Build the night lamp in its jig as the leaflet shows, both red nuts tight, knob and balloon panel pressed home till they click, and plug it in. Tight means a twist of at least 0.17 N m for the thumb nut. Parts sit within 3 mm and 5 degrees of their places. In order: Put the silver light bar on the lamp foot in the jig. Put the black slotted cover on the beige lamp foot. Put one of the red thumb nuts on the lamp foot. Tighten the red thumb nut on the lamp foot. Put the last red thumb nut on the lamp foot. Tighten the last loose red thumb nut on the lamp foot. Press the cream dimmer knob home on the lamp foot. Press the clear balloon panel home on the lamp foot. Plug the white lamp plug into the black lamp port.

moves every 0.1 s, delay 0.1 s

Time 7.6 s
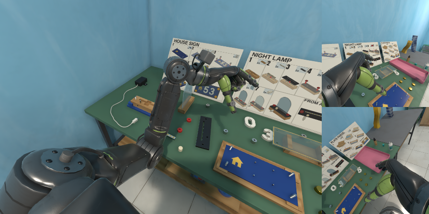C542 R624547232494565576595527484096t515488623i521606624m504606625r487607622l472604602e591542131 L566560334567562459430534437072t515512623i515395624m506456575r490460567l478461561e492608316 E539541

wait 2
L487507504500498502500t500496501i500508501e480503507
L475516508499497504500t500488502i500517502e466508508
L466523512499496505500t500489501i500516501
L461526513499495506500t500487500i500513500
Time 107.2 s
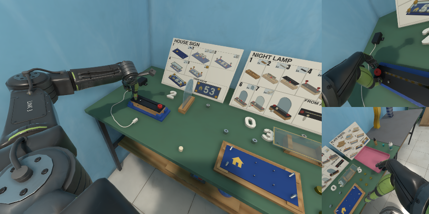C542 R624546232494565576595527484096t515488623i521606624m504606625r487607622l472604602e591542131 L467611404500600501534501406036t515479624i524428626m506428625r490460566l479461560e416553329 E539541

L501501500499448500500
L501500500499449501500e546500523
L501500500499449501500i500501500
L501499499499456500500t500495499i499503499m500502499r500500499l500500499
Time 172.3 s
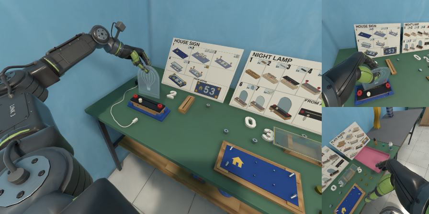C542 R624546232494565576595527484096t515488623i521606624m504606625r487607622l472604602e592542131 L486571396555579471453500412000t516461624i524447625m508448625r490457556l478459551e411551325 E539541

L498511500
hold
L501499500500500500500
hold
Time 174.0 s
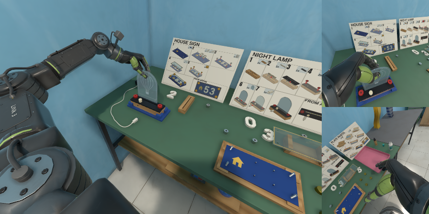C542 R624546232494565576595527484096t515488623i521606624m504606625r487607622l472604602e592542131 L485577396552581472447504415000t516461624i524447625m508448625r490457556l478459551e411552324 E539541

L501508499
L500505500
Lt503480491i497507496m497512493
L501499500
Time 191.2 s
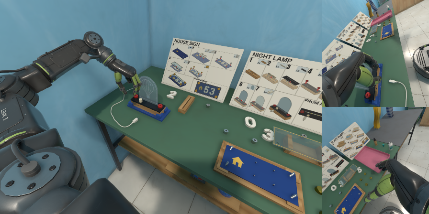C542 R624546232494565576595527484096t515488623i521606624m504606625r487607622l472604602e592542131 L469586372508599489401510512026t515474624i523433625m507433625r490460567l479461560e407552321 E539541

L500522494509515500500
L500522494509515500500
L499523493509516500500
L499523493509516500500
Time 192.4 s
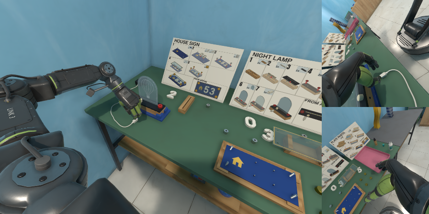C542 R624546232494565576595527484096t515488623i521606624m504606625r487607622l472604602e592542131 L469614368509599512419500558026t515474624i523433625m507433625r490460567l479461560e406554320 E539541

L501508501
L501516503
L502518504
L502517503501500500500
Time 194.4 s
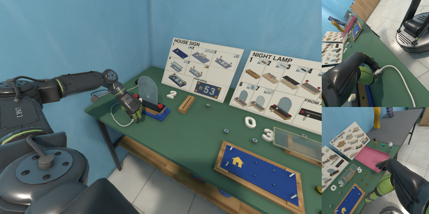C542 R624546232494565576595527484096t515488623i521606624m504606625r487607622l472604602e592542131 L469621371509599513418500558008t515465624i524442625m507443626r490460563l479461557e408556322 E539541

L490491533500494500500r500500497l500500498
L494499533500495500500r500500497l500500498
L501504526500497500500
L503503514r500499497l500499498
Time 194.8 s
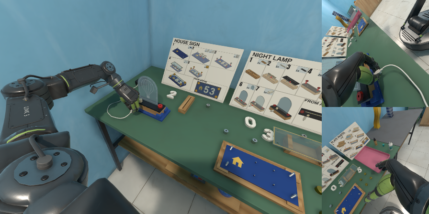C542 R624546232494565576595527484096t515488623i521606624m504606625r487607622l472604602e592542131 L466618383508599513415500552008t516465624i524442625m507443626r491460560l479461554e413557326 E539541

hold
L500499500
Lr499499498l500499499
L501499501t502479492i498509497m498511495
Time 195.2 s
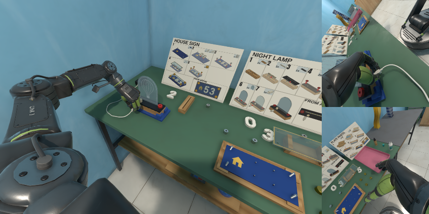C542 R624546232494565576595527484096t515488623i521606624m504606625r487607622l472604602e592542131 L466619385508599514414500551008t516465624i524442625m507443626r491459558l479460552e415559328 E539541

L503499504t503472488i497513495m498515493r499499499
L504499506t503471487m498515492r500498499l500499499
L504499506
L504499506t503471487i498514494
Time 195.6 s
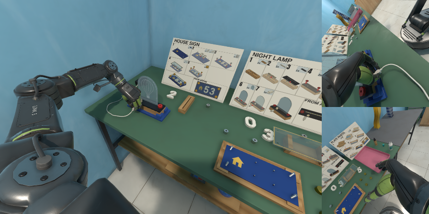C542 R624546232494565576595527484096t515488623i521606624m504606625r487607622l472604602e592542131 L467619387508599514414500551007t516465624i523442625m504444625r490457556l478458551e417559329 E539541

L503499505
L503499506
L503500507
L504500508t500472488i497516494
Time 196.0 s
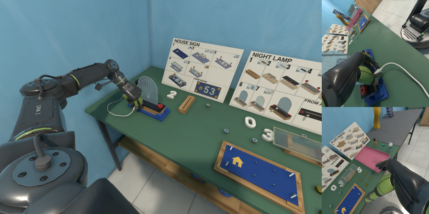C542 R624546232494565576595527485096t515488623i521606624m504606625r487607622l472604602e592542132 L468619389508599513414500552007t518464624i524441625m503444625r490457556l478458551e419560331 E539541

L503500508
Lt496474488i496518493
hold
hold
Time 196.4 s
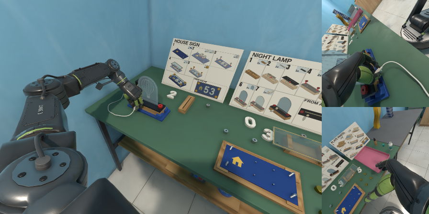C542 R624546233494565576595527485096t515488623i521606624m504606625r487607622l472604602e592542132 L468619390508599513415500552006t520463624i525439626m503444625r490457556l478458551e420560332 E539541

L503501507t494475489
L503501509
L503501510t499473488i497517493
L504501511
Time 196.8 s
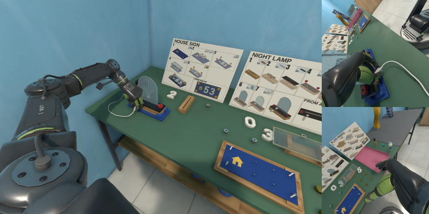C541 R624546233494565576595527485096t515488623i521606624m504606625r487607622l472604602e592542133 L469619390507599513414500552006t521462624i524439626m503444625r490457556l478458551e421561333 E539541

hold
hold
hold
L503501508
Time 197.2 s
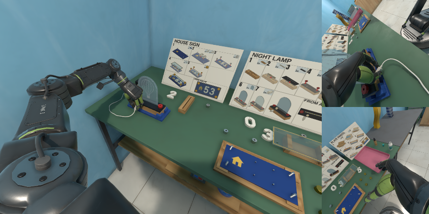C541 R624546233494565576595527485096t515488623i521606624m504606625r487607622l472604602e592542133 L469619391508599513415500552004t524461623i525437626m503445624r490457556l478458551e422561333 E539541

L504501510
L505501511
L505501511
L505501511
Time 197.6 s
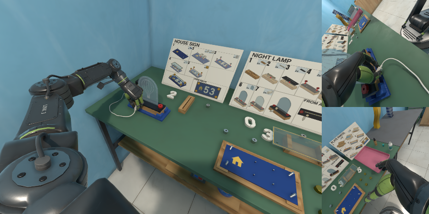C541 R624546233494565576595527485096t515488623i521606624m504606625r487607622l472604602e592542133 L469619392507599512415500553004t525460623i525437626m504446624r490457556l478458551e423561334 E539541

hold
hold
L503501508t494478490i497518494m502511495
L502500505t493480491i497517494m502510495
L501500502t493481492
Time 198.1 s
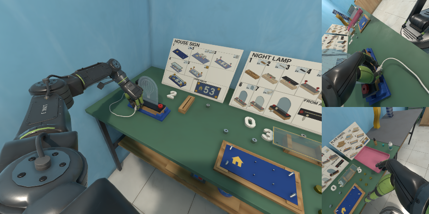C541 R624546233494565576595527484096t515488623i521606624m504606625r487607622l472604602e593542133 L469619392508599513415500552004t526460623i525437626m505446624r490457556l478458551e423561334 E539541

L499500498t491482493i497516495m499508496
L497499496t491483493
L496498494i497515495m499507496
L497498492i497513495
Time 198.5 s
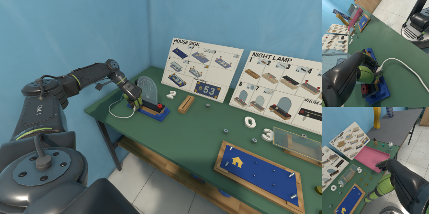C542 R624546232494565576595527484096t515488623i521606624m504606625r487607622l472604602e592542131 L468619389508599514414500551005t525462624i525438626m506446624r490457556l478458551e420560331 E539541

L497499491i498512496m500507496
L496499492
L496499493
L498499495
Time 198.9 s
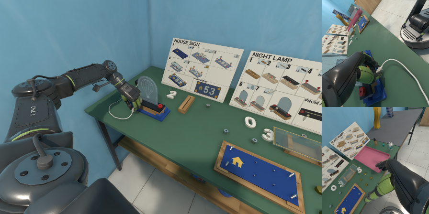C542 R624546232494565576595527484096t515488623i521606624m504606625r487607622l472604602e592542131 L466619386508599514414500551006t524463624i525439626m506446624r490457556l478458551e416559329 E539541

Lt495482493i498511497
hold
hold
L499500498500503500500
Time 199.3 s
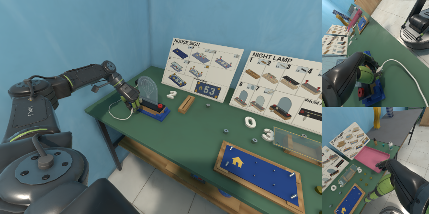C542 R624546232494565576595527484096t515488623i521606624m504606625r487607622l472604602e592542131 L466619385508599514414500551006t525463624i525438626m506446624r490457556l478458551e415559328 E539541

L497501495500506500500
L497502494500507500500
L497502494500508500500t496482493
L497502494501508501500
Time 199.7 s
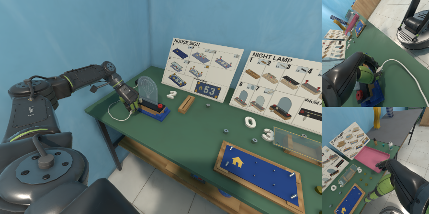C542 R624546232494565576595527484096t515488623i521606624m504606625r487607622l472604602e592542131 L465620383509599513419500559006t525463624i525438626m506446624r490457556l478458551e415559327 E539541

L497502494501507501500
L497503494500507500500
L497504495500506500500
L498505496500505501500
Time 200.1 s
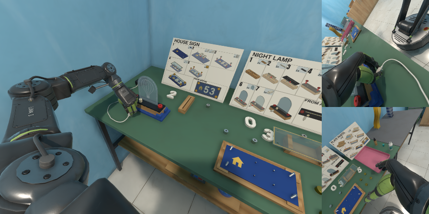C542 R624546232494565576595527484096t515488623i521606624m504606625r487607622l472604602e592542131 L463621380510599513426499567006t525463624i525438626m506446624r490457556l478458551e414559327 E539541

L498505496500505501500
L499506497
L500506499500502500500t497486495i498508497m499506497
L500503500t499495498i499503499m500502499
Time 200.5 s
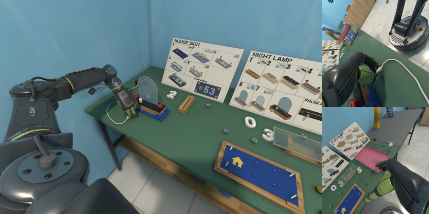C542 R624546232494565576595527484096t515488623i521606624m504606625r487607622l472604602e592542131 L462624379510599512430498571006t525463624i525438626m506446624r490457556l478458551e415559327 E539541

L500501500t500501500i500499500m500499500
Lt500503500i500497500m501497500
L501499500500499500500t499505500i500495500m500495500
Lt494511500i500490499m500486500r500502504l500502504
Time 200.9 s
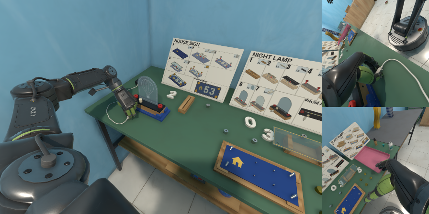C542 R624546232494565576595527484096t515488623i521606624m504606625r487607622l472604602e592542131 L462624379511599512431498572010t525465624i525437626m506444625r490457556l478458551e415560328 E539541

L501500500500501500500t492510500i499493499r500501503l500501503
Lt492506500i499498499m500492500r500502507l501502506
L500499500500500500500m500498501r500500504l500501503
L500499500t497500500i500502500r500500504l500500503
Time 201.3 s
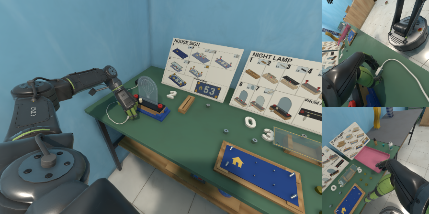C542 R624546232494565576595527484096t515488623i521606624m504606625r487607622l472604602e592542131 L462624379511599512431499572029t517475624i524430625m506432625r490459561l478460555e415560328 E539541

Lr500500502l500500502
Li500501500r500500502
hold
L501499500500499500500t500501500i500499500m500501500r500501502l501501502
L501499500500495500500t500496500i500502500m500503499r500501501l501501501
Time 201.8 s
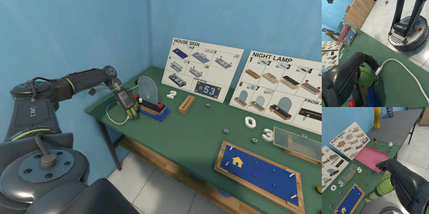C542 R624546232494565576595527484096t515488623i521606624m504606625r487607622l472604602e592542131 L462624379511599512431499572028t515475624i524431625m506432626r490459564l478460558e415560328 E539541

L500499499500492500500t500499500i500501500m500501500r500501501l501500501
L499499498500490500500t500495499i500503499m500503499
L499499499500489500500t499501500i500501500m500499500
L499500499499489500500
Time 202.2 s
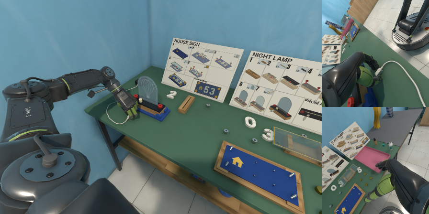C542 R624546232494565576595527484096t515488623i521606624m504606625r487607622l472604602e592542131 L462624378509599514422499562023t516472624i524433625m506434625r490460566l479461559e412559326 E539541

L500500499499489500500i500499501
L500499499500489500500
L500499498500489500500
L500500498500490500500
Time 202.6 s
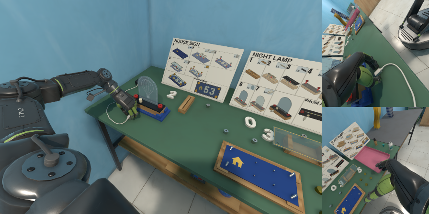C542 R624546232494565576595527484096t515488623i521606624m504606625r487607622l472604602e592542131 L462624378507599514412499548026t515474624i524433626m506433625r490460566l479461559e409557323 E539541

L500500499500491499500t500496500i500506499m500504500
hold
L501499500500499500500i500506500m500505500
Lt500497500i500504500m500505500
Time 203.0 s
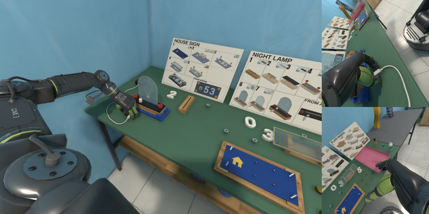C542 R624546232494565576595527484096t515488623i521606624m504606625r487607622l472604602e592542131 L461625377506599515408500539019t515471624i524438625m506436625r490460566l479461559e407555320 E539541

L501499501500499500500t500497500i500504500m500505500
Li500505500m500505500
L500500500500500500500t500497500i500504500m500505500
Lt500499500i500505500m500505500
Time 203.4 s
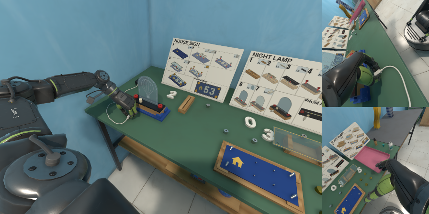C542 R624546232494565576595527484096t515488623i521606624m504606625r487607622l472604602e592542131 L461624378506599515408500538012t515468624i524442625m506442625r490460566l479461559e406555320 E539541

Lt500498500i500501500m500501500
Lt501491498i499504499m500503498r500500499l500500499
Lt502484495i498506497m499505496r500500497l500500497
Lt502483494i498507497m499507496
Lt502482494i498509496m499509496r500500497
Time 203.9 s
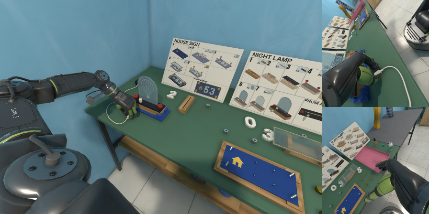C542 R624546232494565576595527484096t515488623i521606624m504606625r487607622l472604602e592542131 L461625378506599515408500538009t515467624i524444626m506443625r490460565l479461558e406555320 E539541

L501494500500501500500t502484495r500500497l501500498
L502483501l501499498
L505479505500504500500r500500497l501499498
L510486511500509500500t502483494m500508497r500500497l500500498
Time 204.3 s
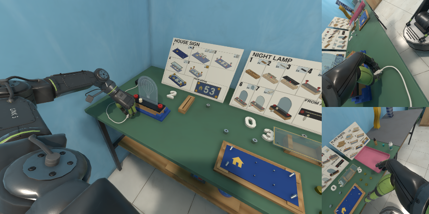C542 R624546232494565576595527484096t515488623i521606624m504606625r487607622l472604602e592542131 L461621378506599515408500539008t515467624i523444625m506444625r490460561l479460555e406554320 E539541

L513495515500511500500
L513502517500508500500r500499497l500500498e521508519
L510503513500504501500
L505501506
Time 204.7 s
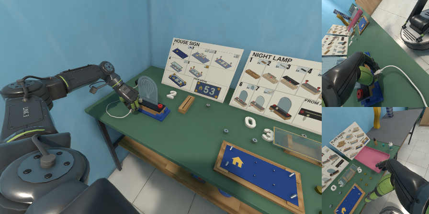C542 R624546232494565576595527484096t515488623i521606624m504606625r487607622l472604602e592542131 L466619383508599514414500551008t515467624i523444625m507444625r491460558l479460553e413558326 E539541

L501500501m499508496r499499499l500499499
hold
hold
L502499502i499509497r500498499l500499499
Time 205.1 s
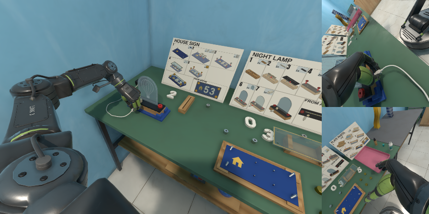C542 R624546232494565576595527484096t515488623i521606624m504606625r487607622l472604602e592542131 L467619385508599514414499552008t515466624i524444625m506444625r490459557l479459552e415558328 E539541

L502499504
L503499505
L503499505
hold
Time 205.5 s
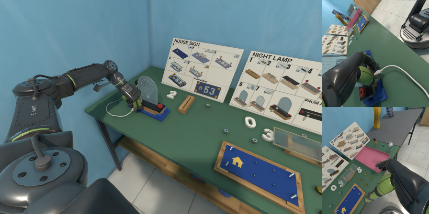C542 R624546232494565576595527484096t515488623i521606624m504606625r487607622l472604602e592542131 L468619386508599514414499552008t515467624i525444625m506444625r490457556l478458551e417559329 E539541

hold
hold
L501499501
L501499503
L502499504
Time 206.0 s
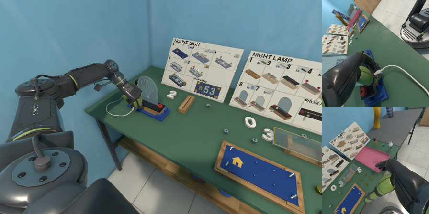C542 R624546232494565576595527484096t515488623i521606624m504606625r487607622l472604602e592542131 L468619387508599514414499552008t515467624i525444625m506444625r490457556l478458551e417559330 E539541

L502500503
hold
L501499501
hold
